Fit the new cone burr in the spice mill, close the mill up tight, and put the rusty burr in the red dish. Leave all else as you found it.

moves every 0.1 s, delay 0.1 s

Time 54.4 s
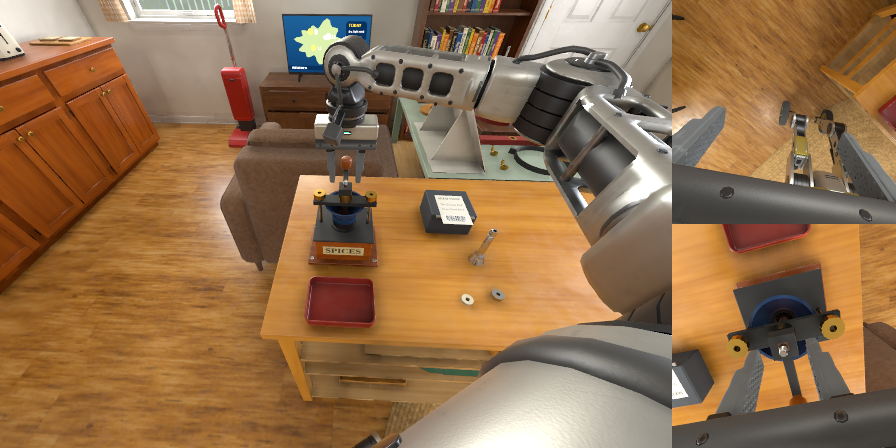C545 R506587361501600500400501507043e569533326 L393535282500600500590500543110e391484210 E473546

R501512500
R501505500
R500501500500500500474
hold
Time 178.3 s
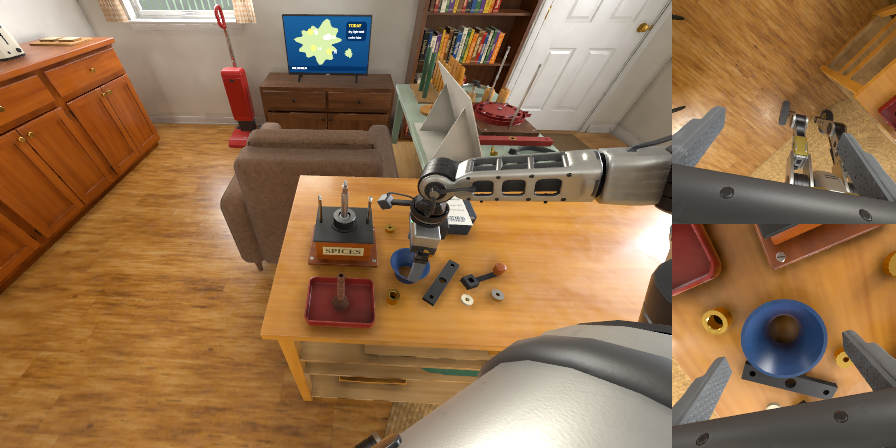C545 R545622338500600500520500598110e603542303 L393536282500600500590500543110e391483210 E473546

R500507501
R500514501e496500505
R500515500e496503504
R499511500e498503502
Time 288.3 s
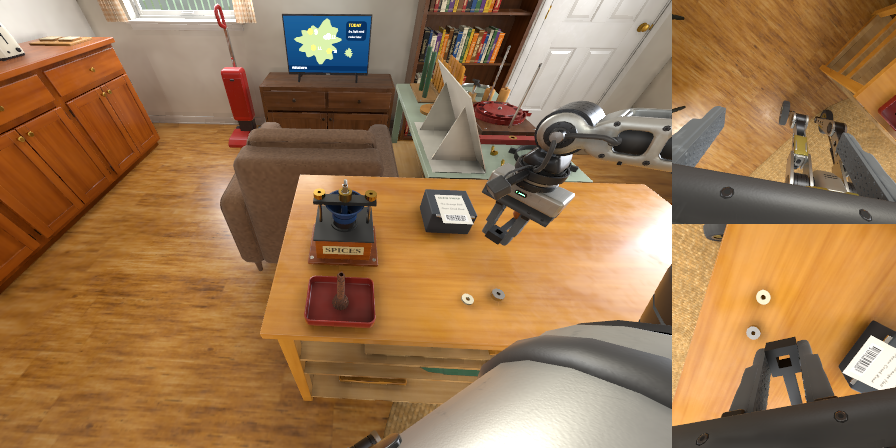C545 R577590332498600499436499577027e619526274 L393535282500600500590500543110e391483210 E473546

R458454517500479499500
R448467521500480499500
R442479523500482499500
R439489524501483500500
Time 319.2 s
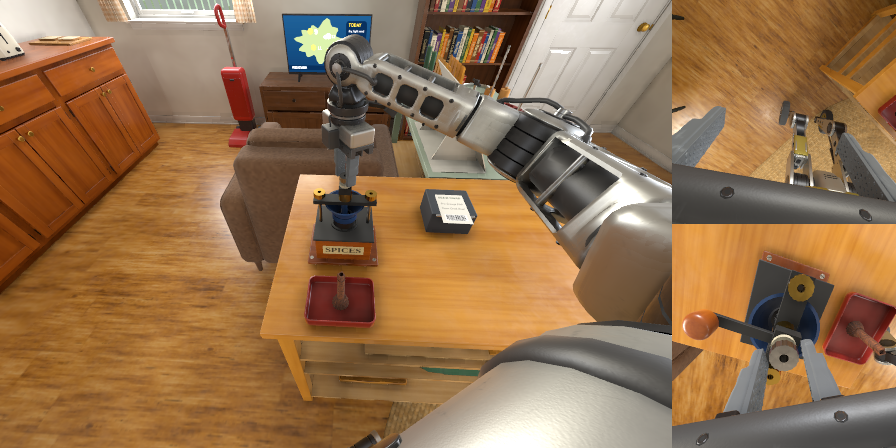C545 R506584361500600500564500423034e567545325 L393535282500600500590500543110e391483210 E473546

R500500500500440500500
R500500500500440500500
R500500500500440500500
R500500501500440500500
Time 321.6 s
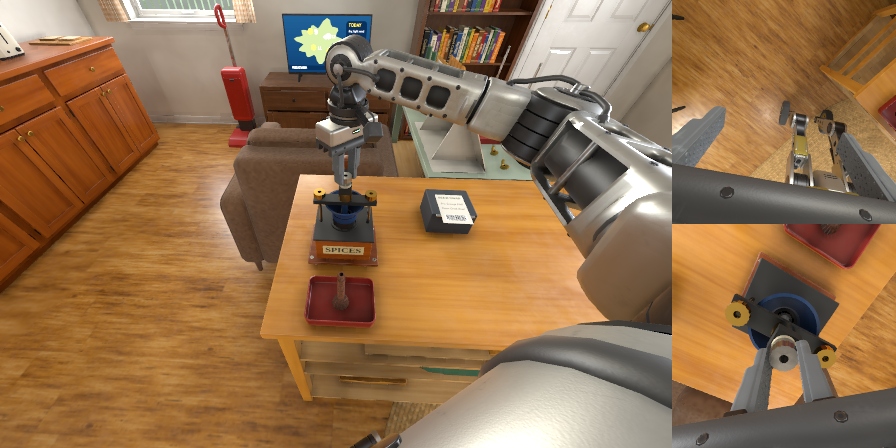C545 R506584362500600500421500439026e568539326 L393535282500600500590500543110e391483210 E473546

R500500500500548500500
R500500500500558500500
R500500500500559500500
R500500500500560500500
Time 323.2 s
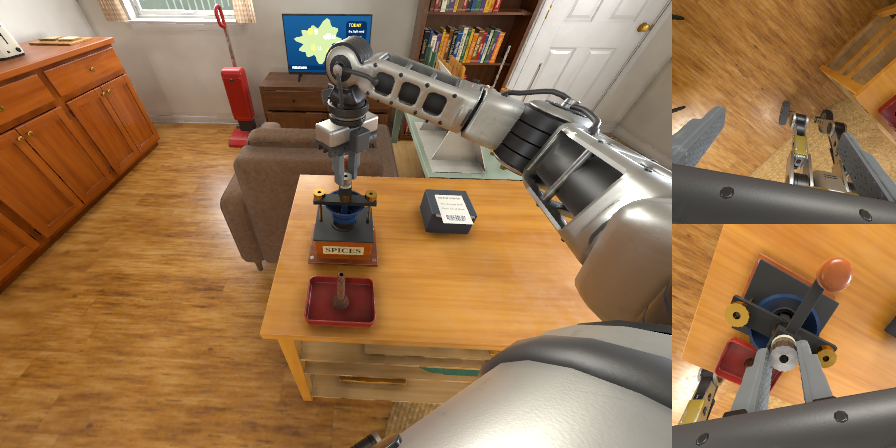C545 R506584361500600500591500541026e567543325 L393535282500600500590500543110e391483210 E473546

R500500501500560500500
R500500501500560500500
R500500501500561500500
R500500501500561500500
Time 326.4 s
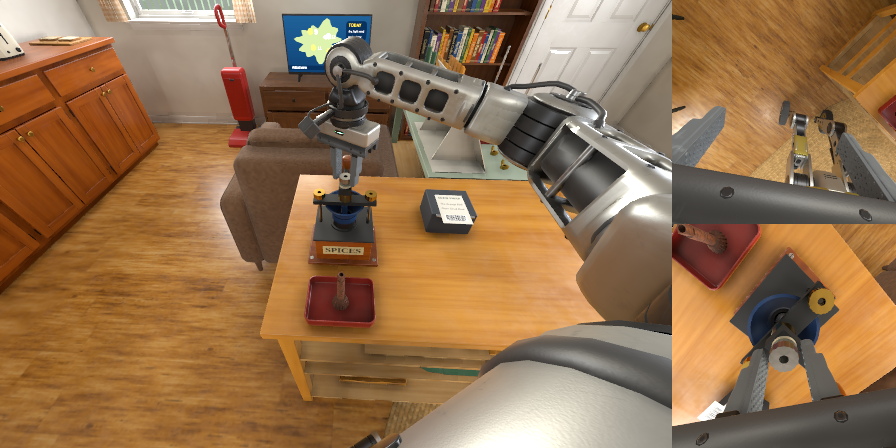C545 R506584361500600500409500542034e568540326 L393535282500600500590500543110e391483210 E473546

R499500500500440500500
R500500500500440500500
R500500500500445500500
R500500500500465500500
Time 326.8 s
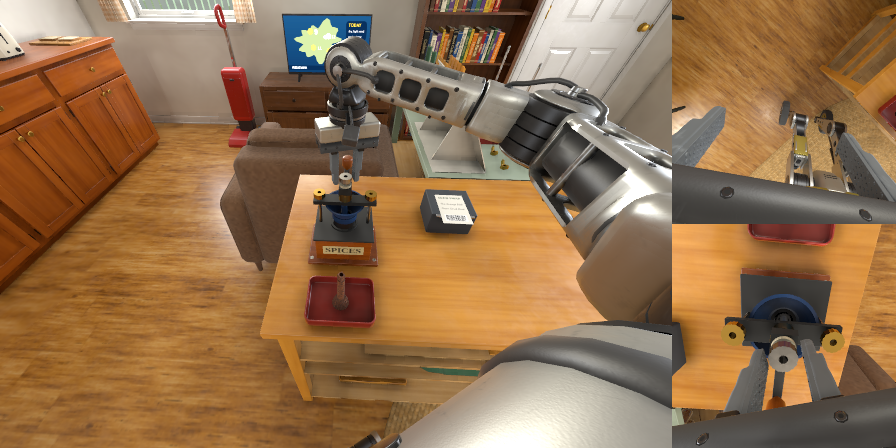C545 R506584361500600500410500456034e568539326 L393535282500600500590500543110e391483210 E473546

R500500500
R500500500500498500500
hold
R500500500500500500487
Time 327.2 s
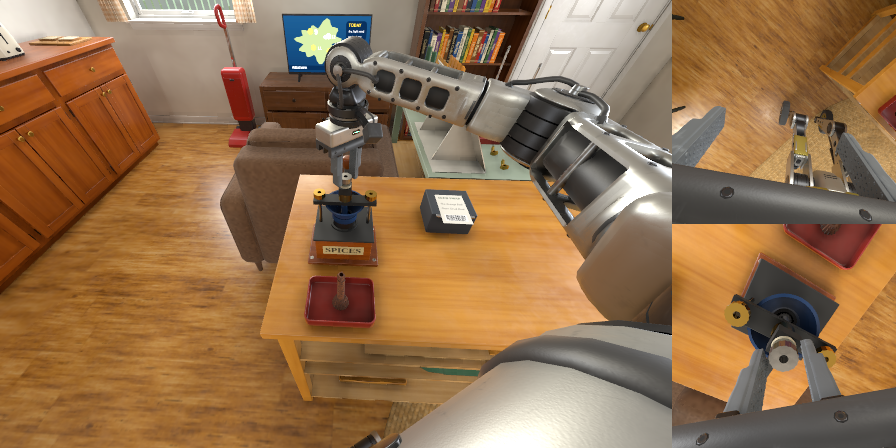C545 R506584362500600500421500438034e568539326 L393535282500600500590500543110e391483210 E473546

hold
hold
hold
R500500500500504500500
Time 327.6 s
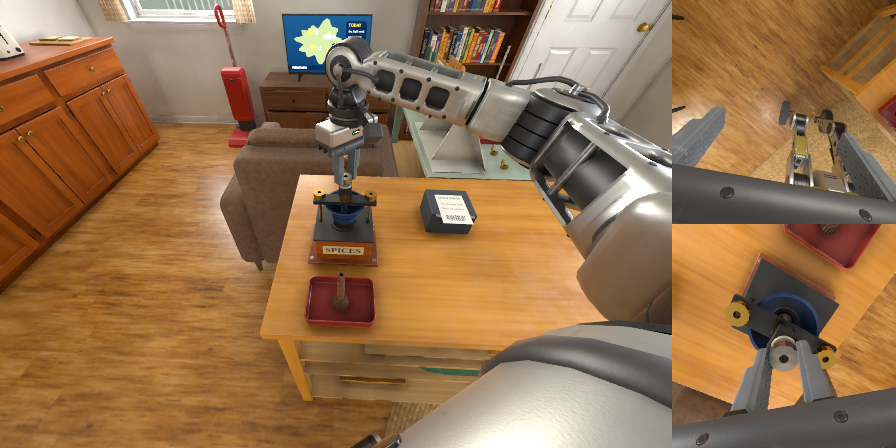C545 R506584362500600500421500438026e568539326 L393535282500600500590500543110e391483210 E473546

R500500500500525500500
R500500500500548500500
R500500500500558500500
R500500500500559500500
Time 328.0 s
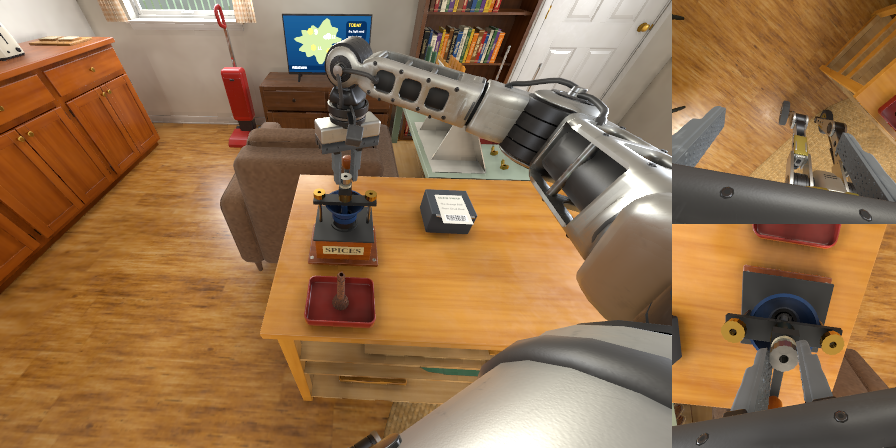C545 R506584362500600500400500492026e568540326 L393535282500600500590500543110e391483210 E473546

R500500500500560500500
R500500500500560500500
R500500500500560500500
R500500500500560500500e501498500
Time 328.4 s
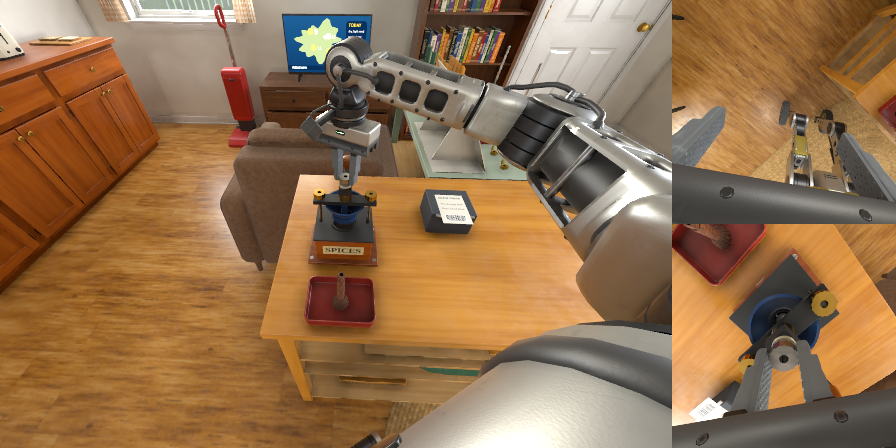C545 R506584362500600500431500573026e568541326 L393535282500600500590500543110e391483210 E473546

R500500500500560500500
R500500500500560500500
R500500500500560500500
R500500500500560500500
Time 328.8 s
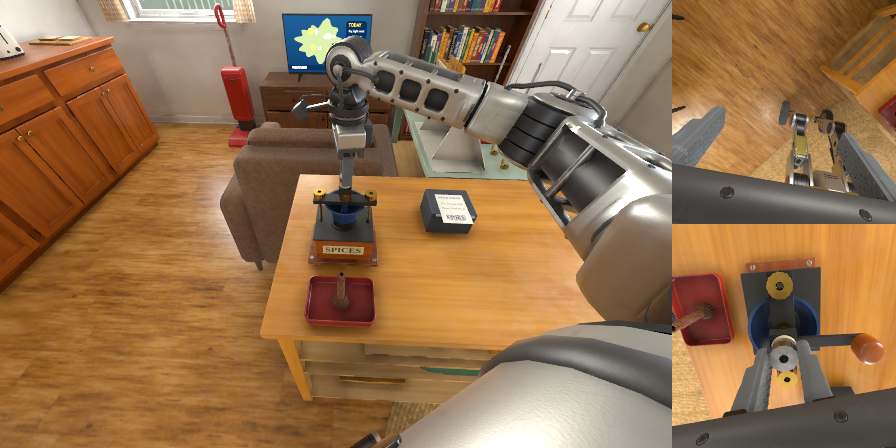C545 R506584361500600500514500599026e568541326 L393534282500600500590500543110e391483210 E473546

R499500500500560500500
R500500500500560500500
R500500500500560500500
R500500501500560500500
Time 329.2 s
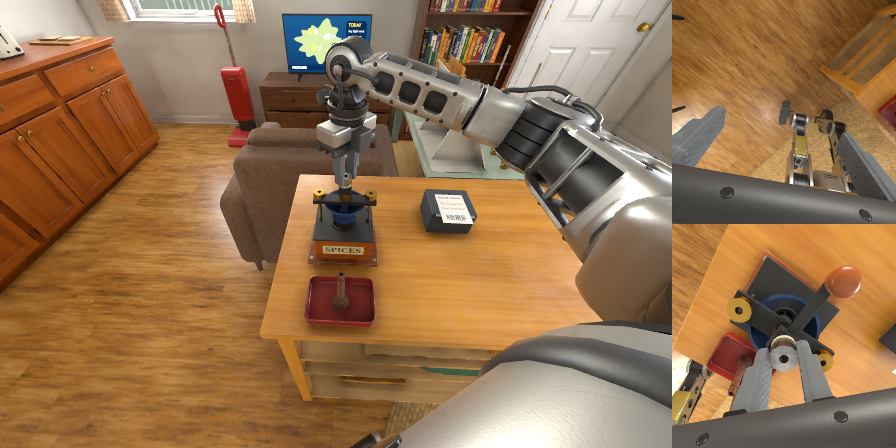C545 R506584361500600500586500551026e567542325 L393534282500600500590500543110e391483210 E473546

R500500501500560500500
R500500501500561500500
R500500501500561500500
R500500501500560500500
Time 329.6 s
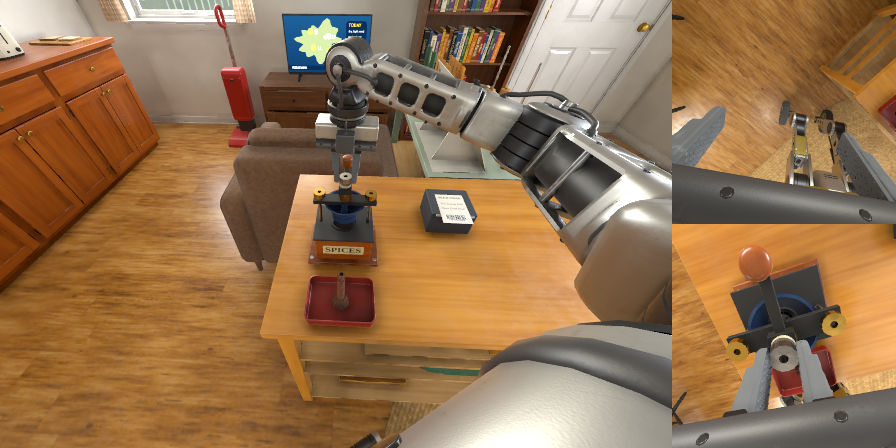C545 R506584361500600500593500464026e567544325 L393534282500600500590500543110e391483210 E473546

R500500501500560500500
R500500501500560500500
R500500501500560500500
R500500500500556500510
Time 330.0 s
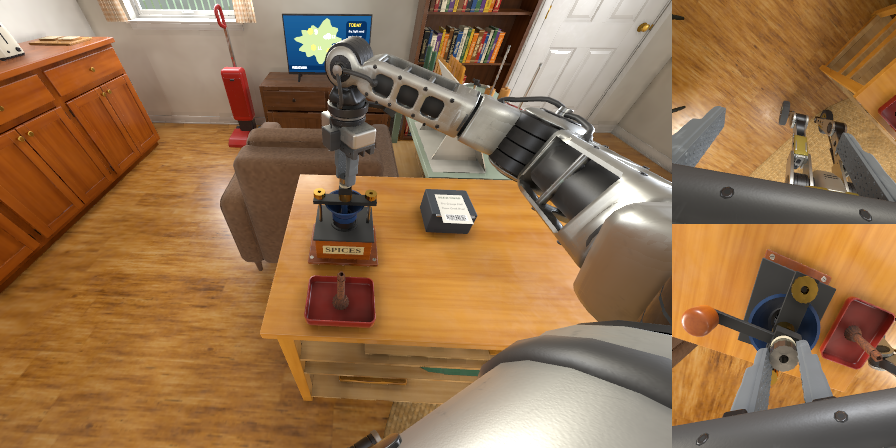C545 R506584362500600500531500405026e566545325 L393534282500600500590500543110e391483210 E473546

R500500500500535500508
R500500500500513500500
hold
R500500500500496500500
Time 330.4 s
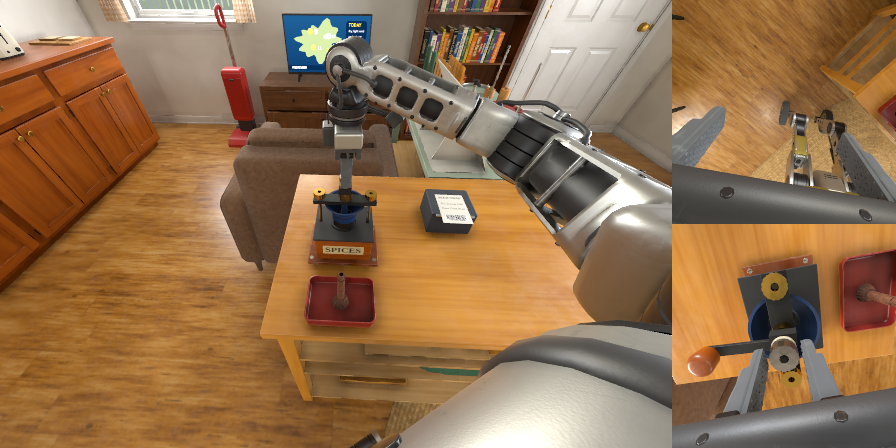C545 R506584362500600500499500400034e566546325 L393534282500600500590500543110e391483210 E473546

R500500500500474500500
R500500500500452500500
R500500500500442500500
R500500500500441500500
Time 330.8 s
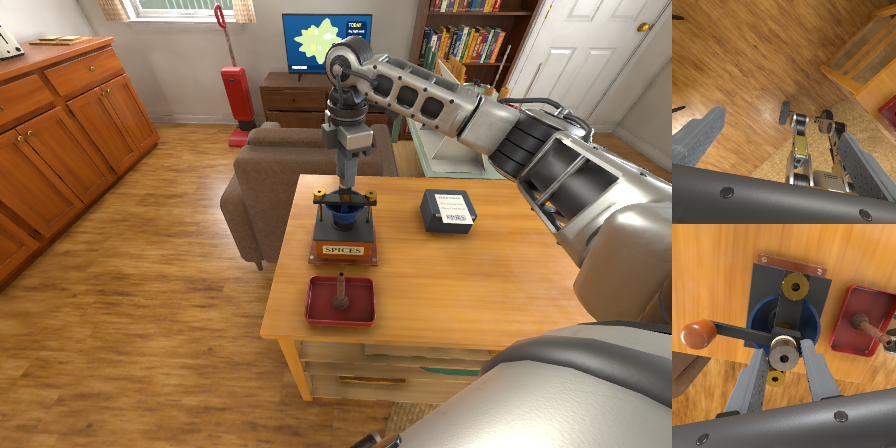C545 R506584361500600500555500417034e567545325 L393534282500600500590500543110e391483210 E473546

R500500500500440500500
R500500500500440500500
R500500500500440500500
R500500500500440500500
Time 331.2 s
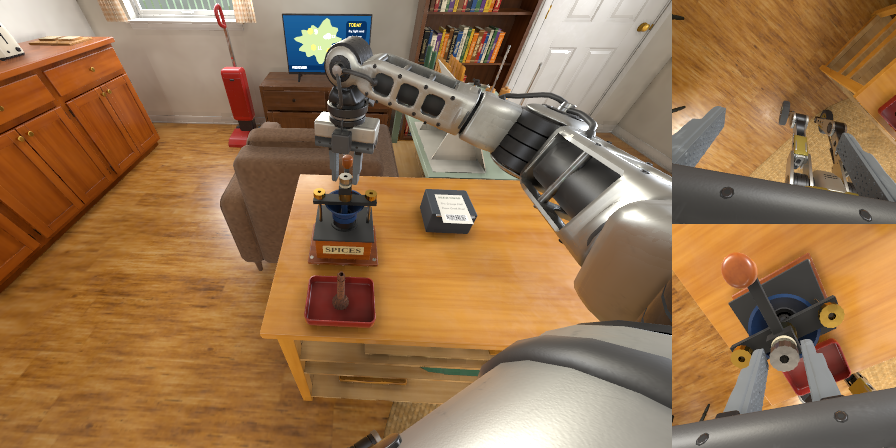C545 R506584361500600500600500491034e567543325 L393534282500600500590500543110e391483210 E473546

R501500500500440500500
R500500500500440500500
R500500500500440500500
R500500500500440500500
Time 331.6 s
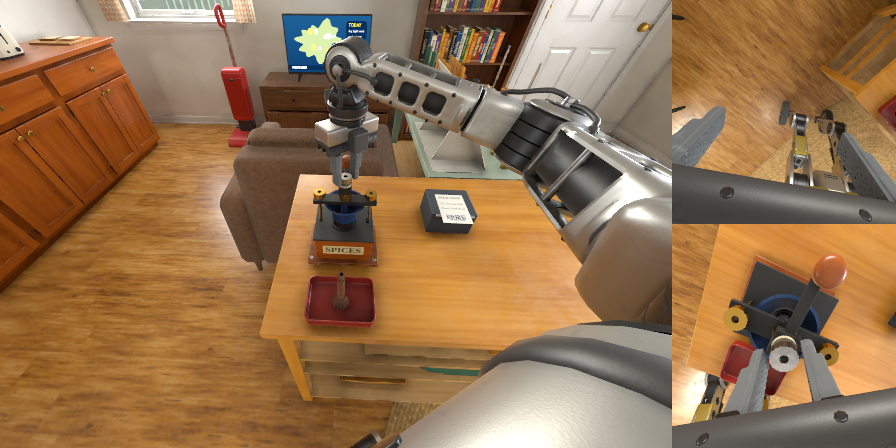C545 R506584361500600500569500572034e567542326 L393534282500600500590500543110e391483210 E473546

R500500500500440500500
R500500500500440500500
R500500500500440500500
R500500500500440500500
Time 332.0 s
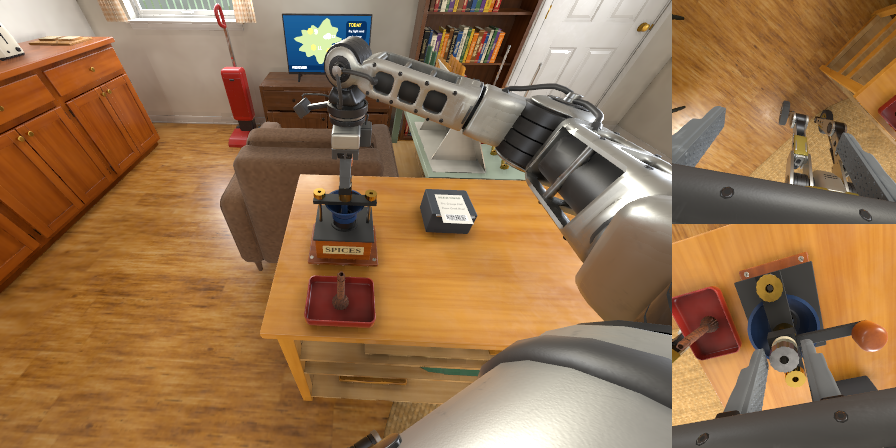C545 R506584361500600500487500599034e568541326 L393534282500600500590500543110e391483210 E473546

R500500500500440500500
R500500500500440500500
R500500500500440500500
R500500500500440500500
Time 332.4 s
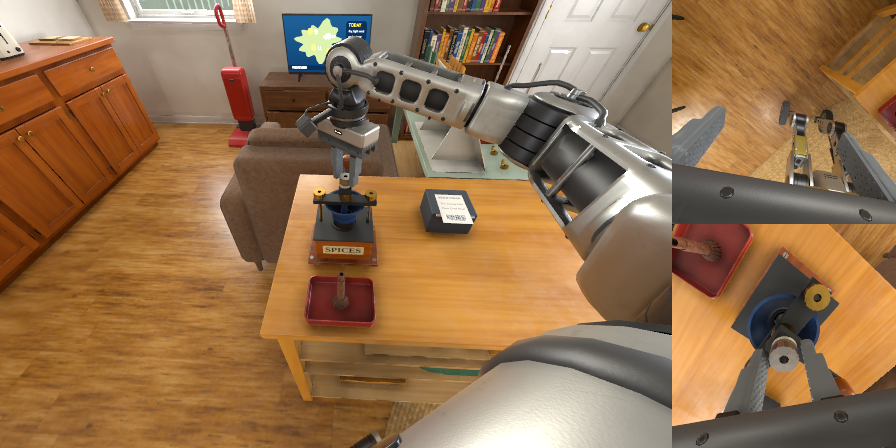C545 R506584361500600501414500552034e568540326 L393534282500600500590500543110e391483210 E473546

R500500500500440500500
R500500500500440500500
R500500500500440499500
R500500500500445499480
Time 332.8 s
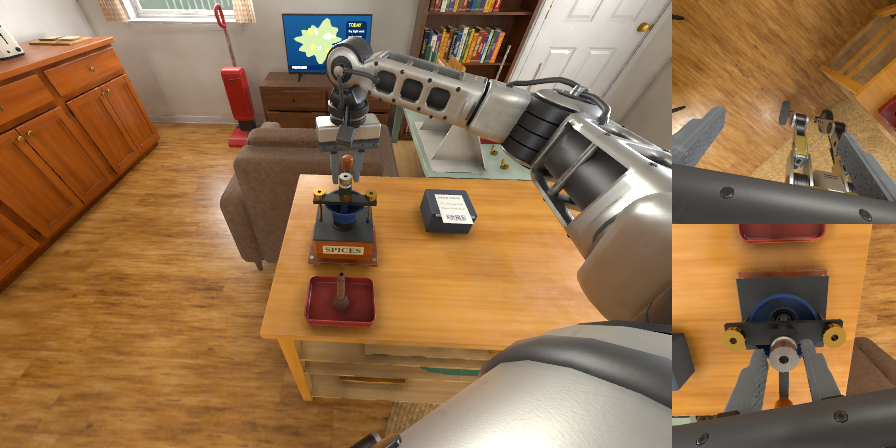C545 R506584362500600501406500466034e568539326 L393534282500600500590500543110e391483210 E473546

R500500500500465500500
hold
R500500500500498500500
R500500500499504500500
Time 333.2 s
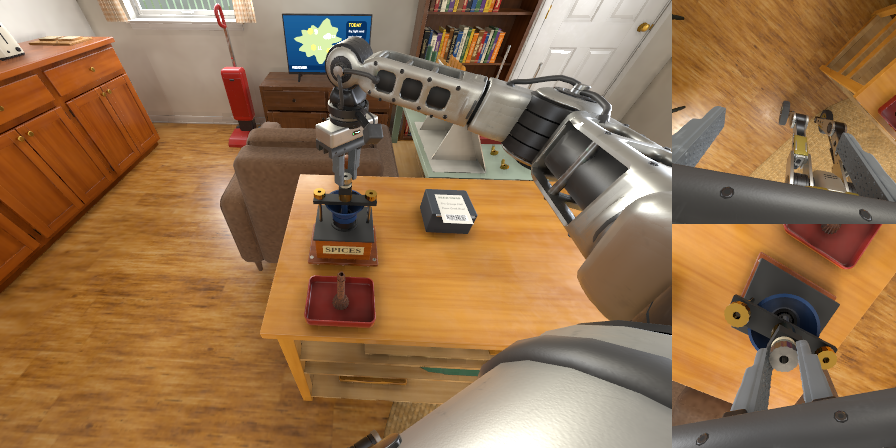C545 R506584361500600501421500438025e568539326 L393534282500600500590500543110e391483210 E473546

R500500500500524500500
R500500500500546500500
R500500500500556500500
R500500500500557500500
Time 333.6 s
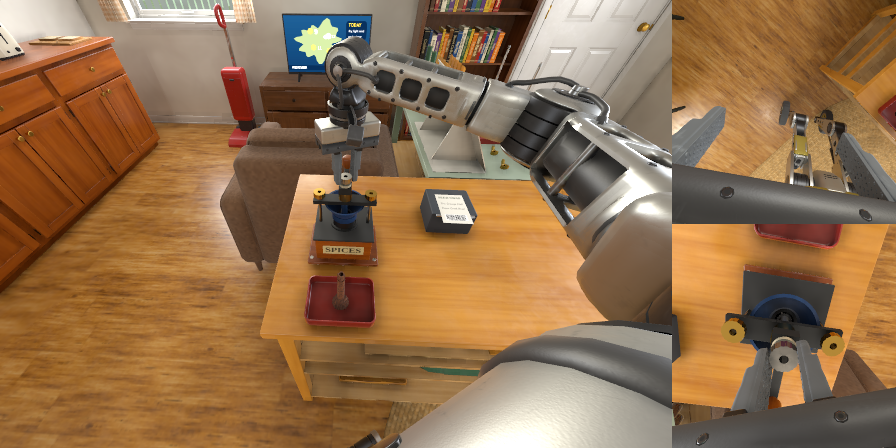C545 R506584361500600500400500490025e568540326 L393534282500600500590500543110e391483210 E473546

R500500500500558500500
R500500500500558500500
R500500500500558500500
R500500500500558500500
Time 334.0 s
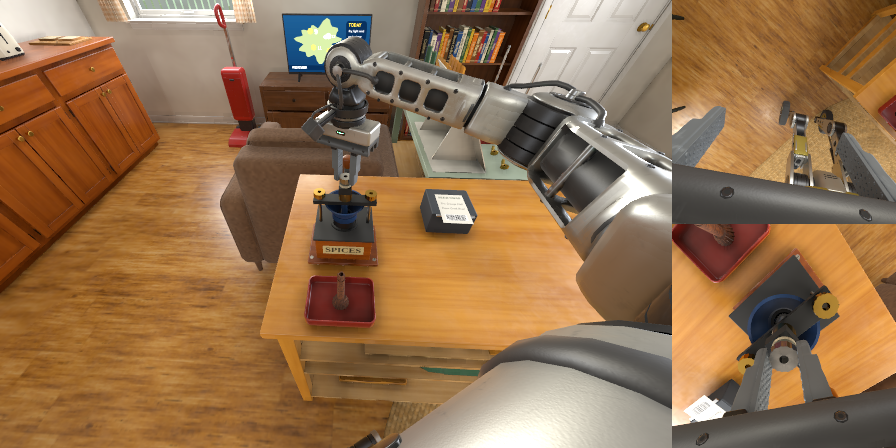C545 R506584361500600500428500569025e568541326 L393534282500600500590500543110e391483210 E473546

R500500500500558500500
R500500500500558500500
R500500500501558500500e501498500
R500500500501558500500
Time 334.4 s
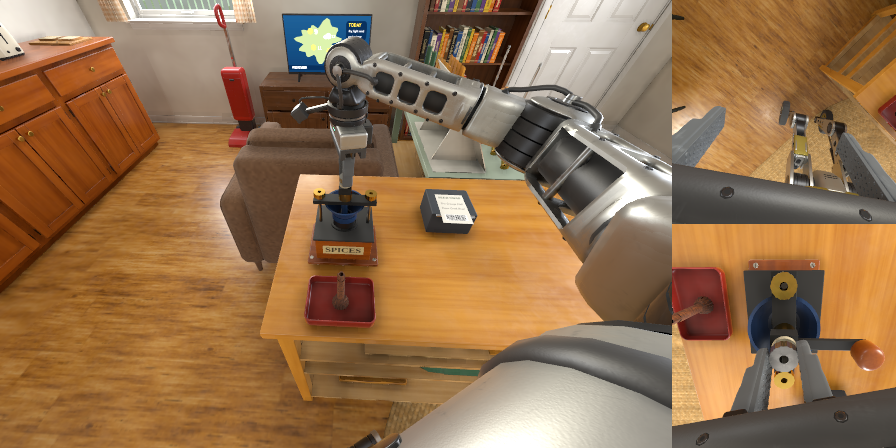C545 R506584361500600500506500600025e568541325 L393534282500600500590500543110e391483210 E473546

R500500500500558500500
R500500500500557500500
R500500500500557500500
R500500500500554500500
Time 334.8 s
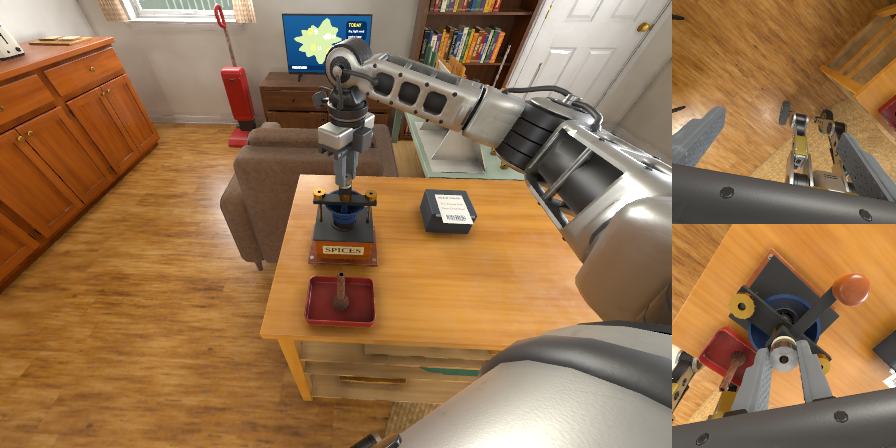C545 R506584361500600500579500561025e567542325 L393535282500600500590500543110e391483210 E473546

R500500500500534500500
R500500500500513500500
hold
hold
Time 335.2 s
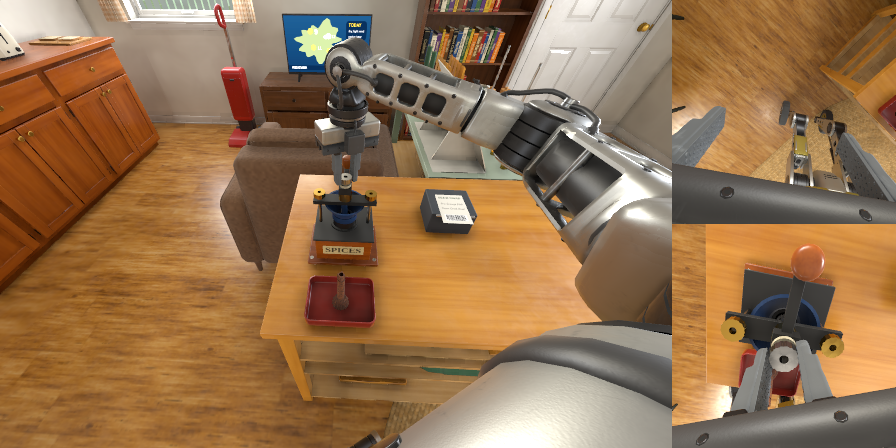C545 R506584361500600500594500534025e567543325 L393535282500600500590500543110e391483210 E473546

R500500500500507500500
R500500500500515500500
R500500500500518500500
R500500500500518500500
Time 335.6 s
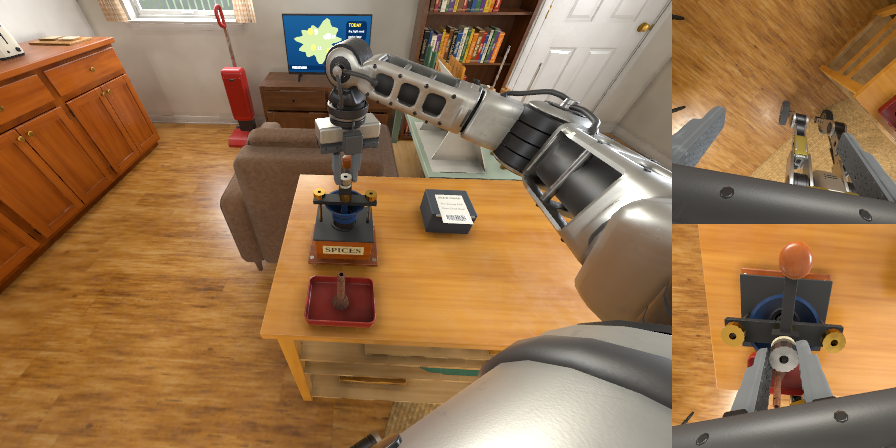C545 R506584361500600500599500517025e567543325 L393535282500600500590500543110e391483210 E473546

R500500500500518500500
R500500500500518500500
R500500500500518500500
R500500500500518500500
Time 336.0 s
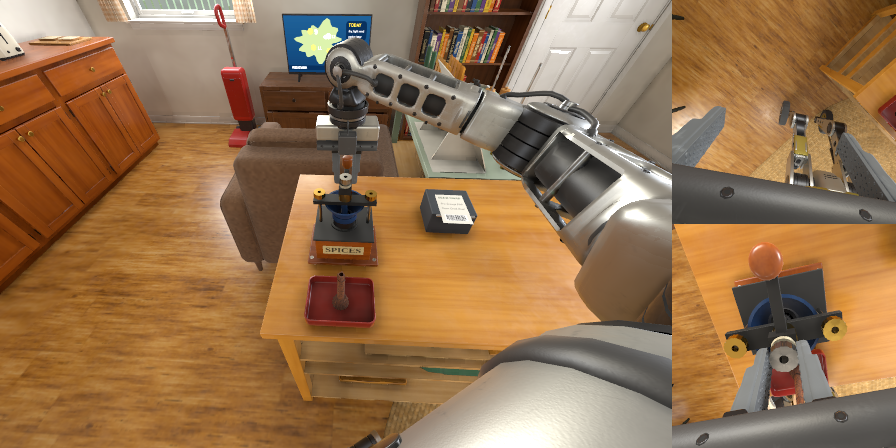C545 R506584361500600500599500489025e567543325 L393535282500600500590500543110e391483210 E473546

R500500500500518500500
R500500500500518500500
R500500500500518500500
R500500500500518500500
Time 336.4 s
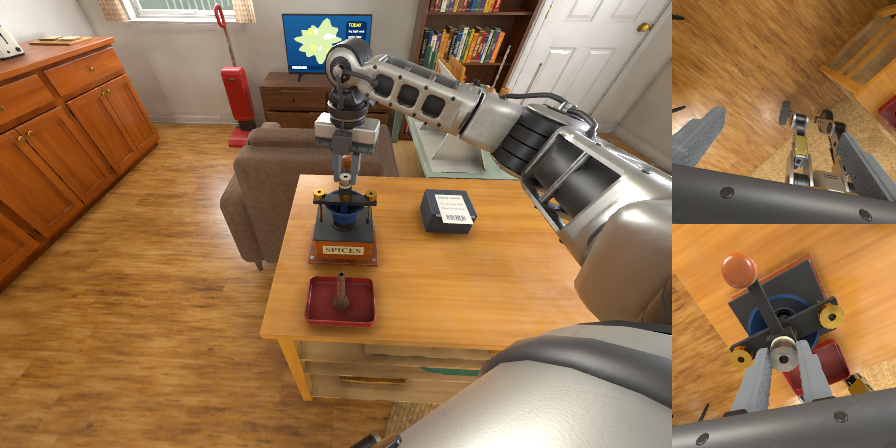C545 R506584361500600500593500463025e567544325 L393535282500600500590500543110e391483210 E473546

R500500500500519500500
R500500500500519500500
R500500500500518500500
R500500500500519500500
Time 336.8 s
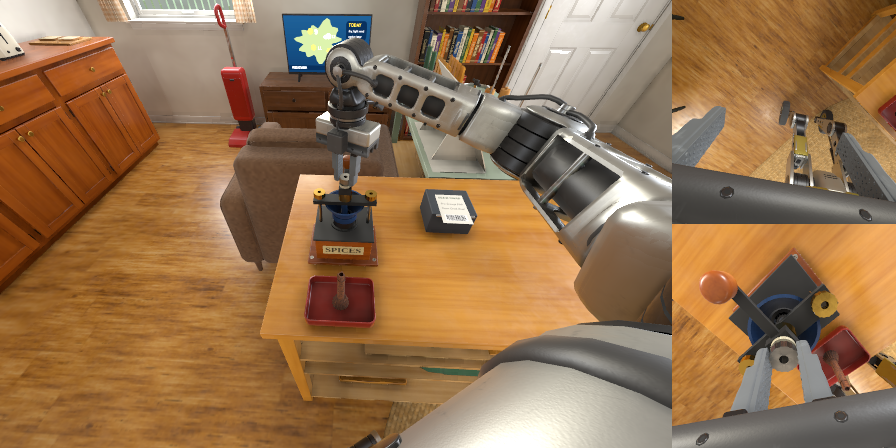C545 R506585361500600500580500440025e567544325 L393535282500600500590500543110e391483210 E473546

R500500500500519500500
R500500500500518500500
R500500500500514500500
R500500500500510500500
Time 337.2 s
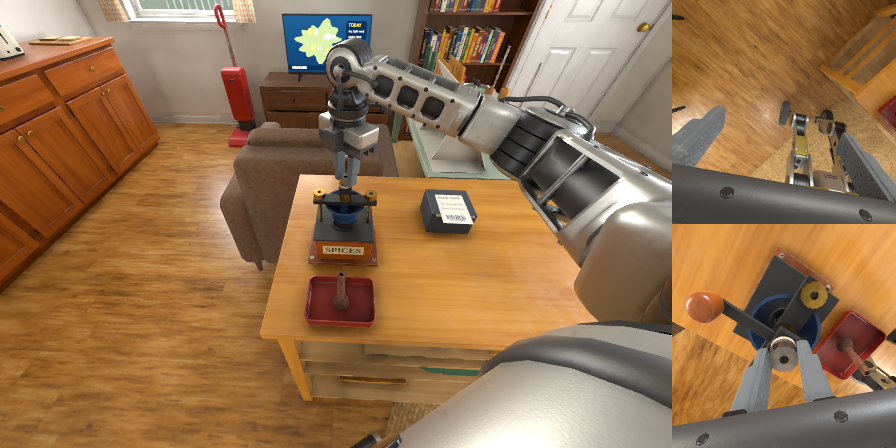C545 R506585361500600500563500422026e567545325 L393535282500600500590500543110e391483210 E473546

R500500500500507500500
R500500500500506500500
R500500500500506500500
R500500500500507500500
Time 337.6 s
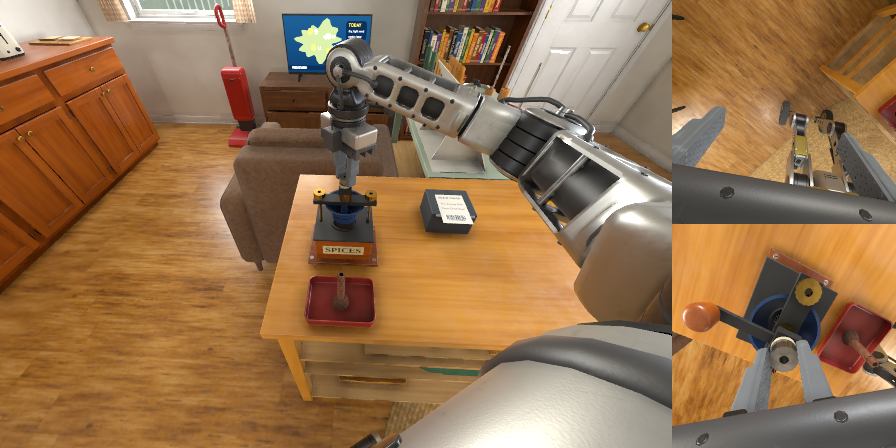C545 R506585361500600500555500416026e567545325 L393535282500600500590500543110e391483210 E473546

R500500500500512500500
R500500500500516500500
R500500500500518500500
R500500500500499500500
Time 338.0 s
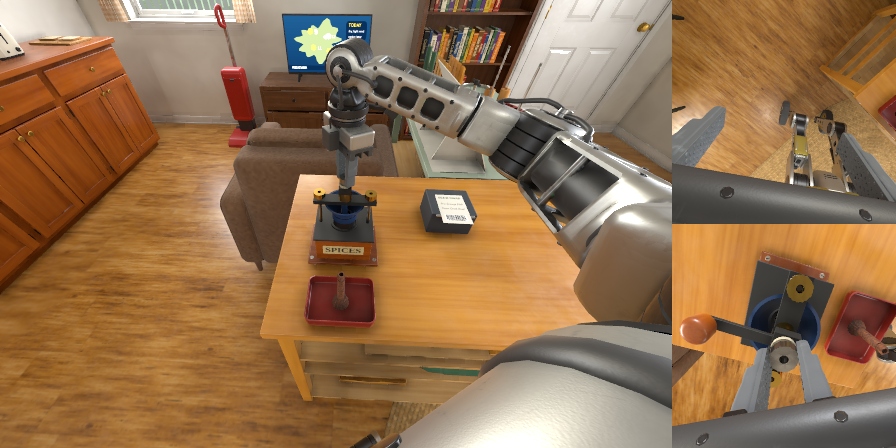C545 R506584361500600500537500407026e567546325 L393535282500600500590500543110e391483210 E473546

hold
hold
hold
hold
R500500500500509500500
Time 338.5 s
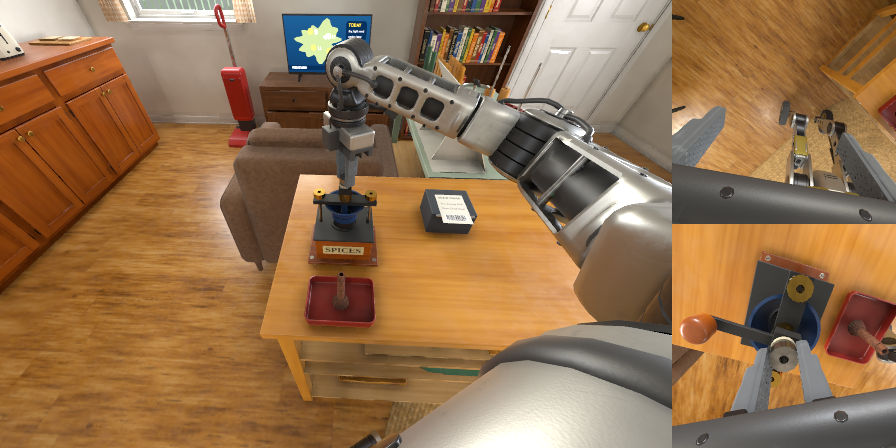C545 R506584361500600500543500410025e567545325 L393535282500600500590500543110e391483210 E473546

R500500500500518500500
R500500500500523500500
R500500500500525500500
R500500500500525500500
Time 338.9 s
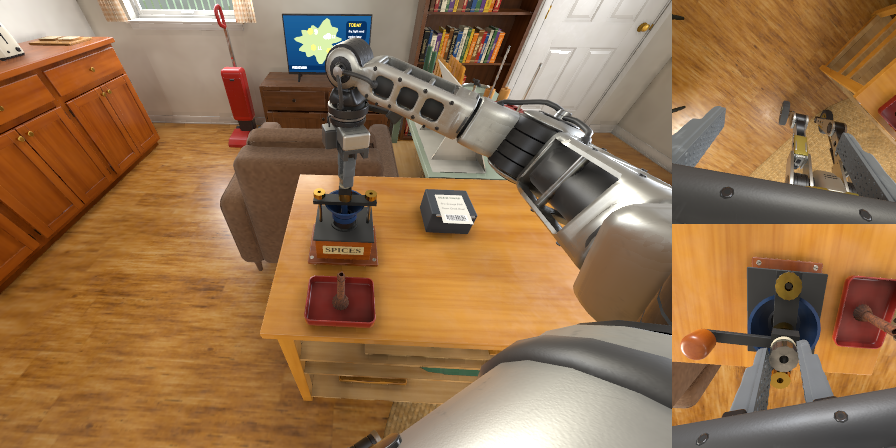C545 R506584361500600500515500401026e567546325 L393535282500600500590500543110e391483210 E473546

R500500500500522500500
R500500500500514500500
hold
hold
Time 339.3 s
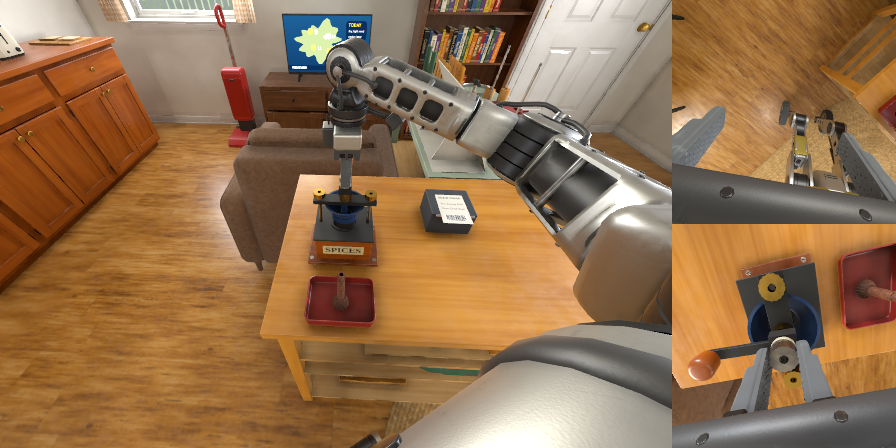C545 R506584361500600500494500400025e566547325 L393535282500600500590500543110e391483210 E473546

R500500500500501500515
hold
hold
hold
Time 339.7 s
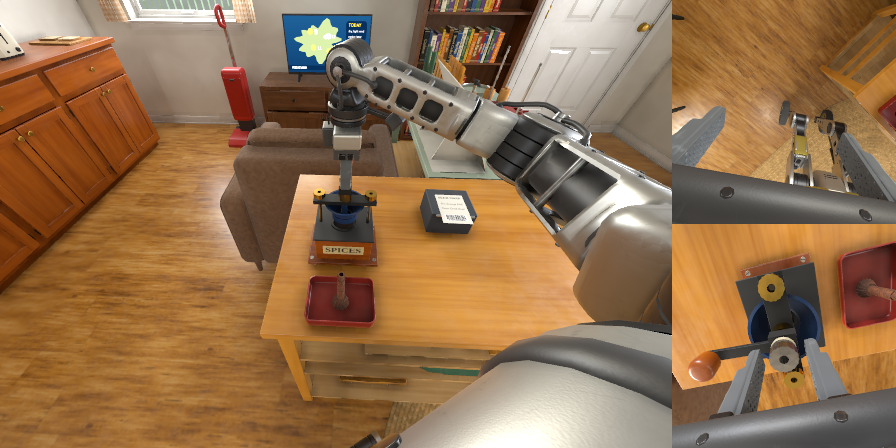C545 R506585361500600500493500400040e566547325 L393535282500600500590500543110e391483210 E473546

R500498500
R500485500
R500470498e500482503
R504456491e506468503
R509451480e515459500
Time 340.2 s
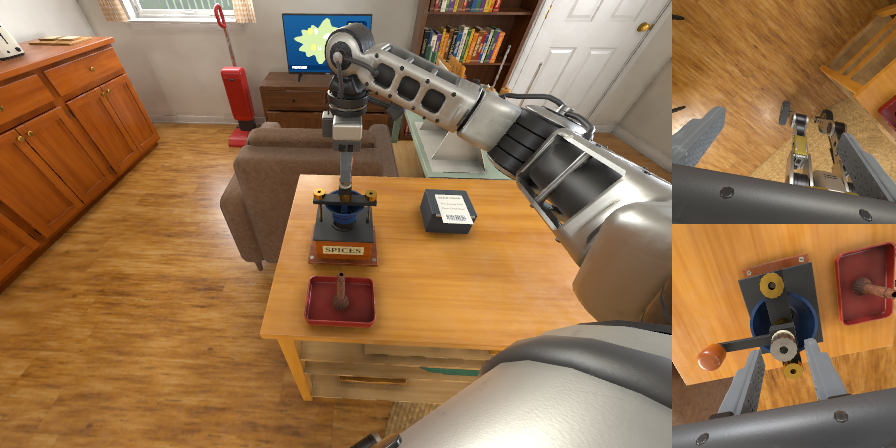C545 R507576361500600500493500400040e567539326 L393535282500600500590500543110e391483210 E473546

R516462463e529460492 Le500500499
R521478451e537468486
R518490458e529480487
R511496473e517487491
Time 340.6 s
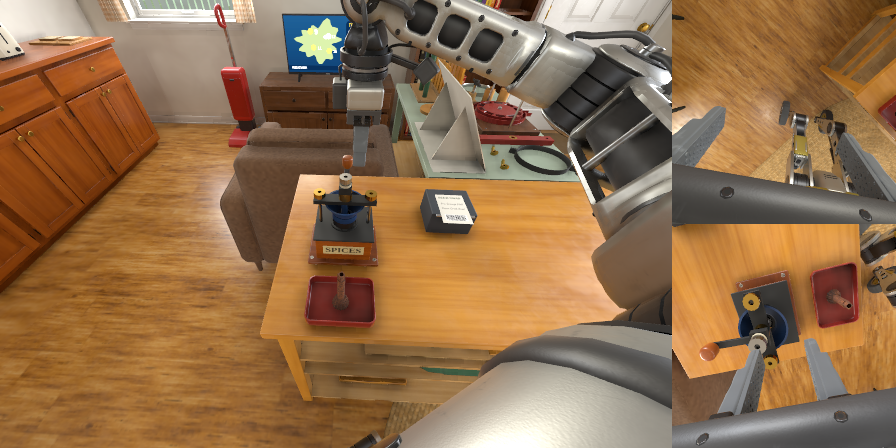C545 R513561344500600501493501400040e580525321 L393534282500600500590500543110e391483210 E473546

R507498481e512485492
R507497482e513472488
R508497482e513463484
R508497483e511464483
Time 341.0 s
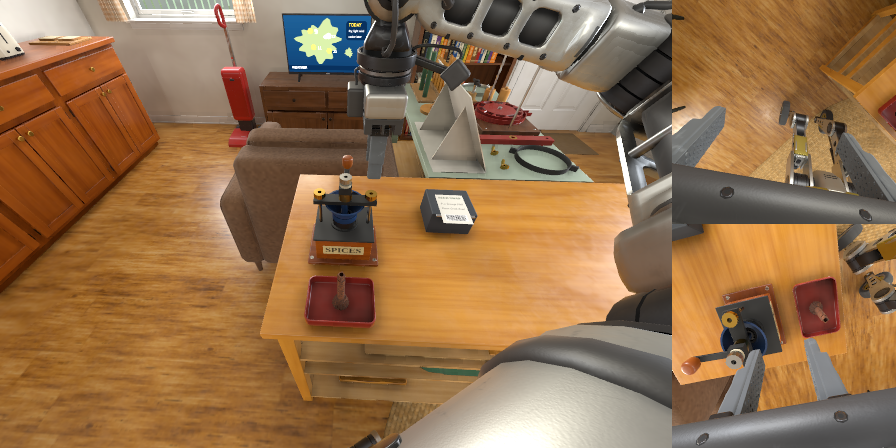C545 R516560335500600500493500400040e586514316 L393535282500600500590500543110e391483210 E473546

R506498488e507475487
R503499494
hold
hold
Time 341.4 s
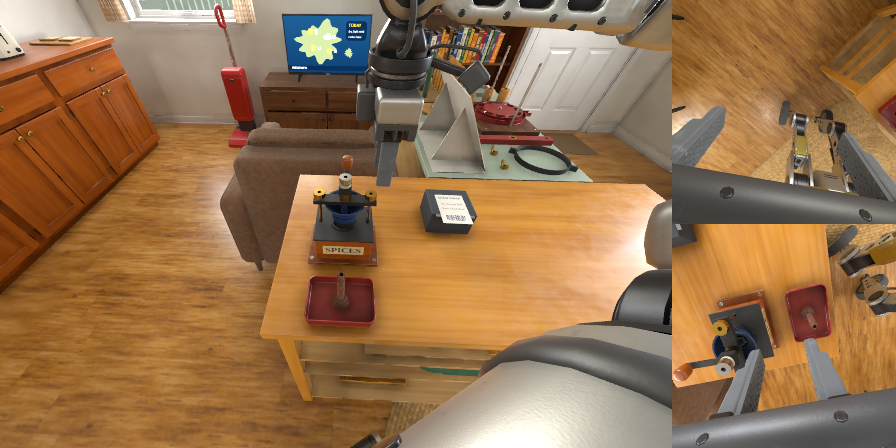C545 R518559331500600500493500400040e588508312 L393535282500600500590500543110e391483210 E473546

R500500501500500499500
hold
hold
hold
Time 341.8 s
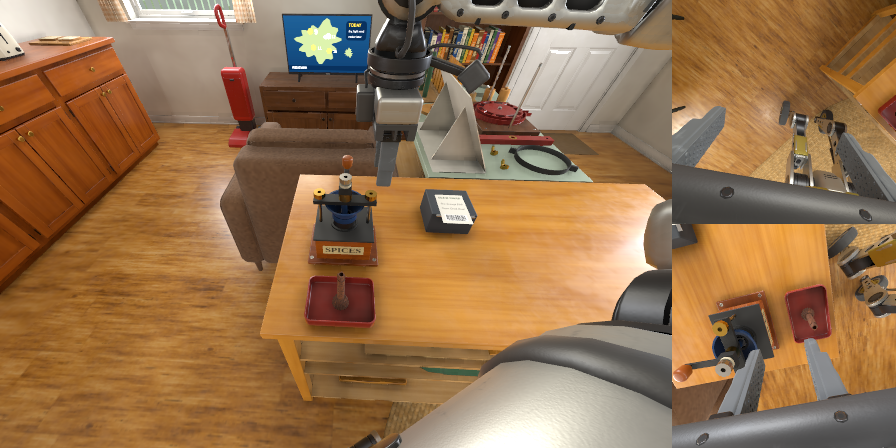C545 R518559331500600500493500400040e588508312 L393535282500600500590500543110e391483210 E473546

hold
hold
hold
hold
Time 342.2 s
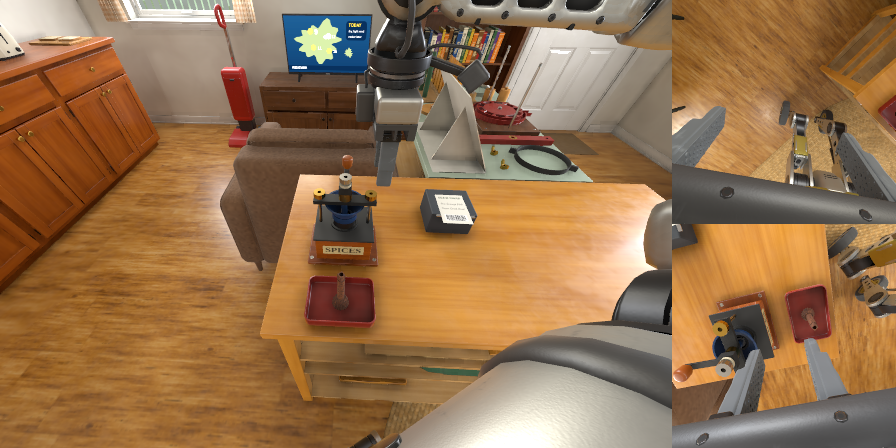C545 R518559331500600500493500400040e588508313 L393535282500600500590500543110e391483210 E473546

hold
hold
hold
hold
